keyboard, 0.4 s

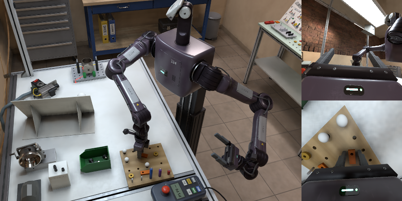R -17 1248 994, 0 100 0, 27 0 96, 36. L 322 964 824, -79 -57 23, 28 0 96, 110. Base. Camera 1282, 2 65 76, 100 -3 0

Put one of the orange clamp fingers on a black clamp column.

R> x23
